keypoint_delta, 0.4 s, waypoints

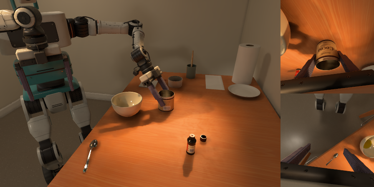R -343 295 592, 0 100 0, 88 0 48, 128. L 106 458 774, 49 82 -30, 52 1 85, 79. Camera 508, -2 47 88, 100 5 0

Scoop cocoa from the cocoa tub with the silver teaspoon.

R500500500 L500501500516500526484500474
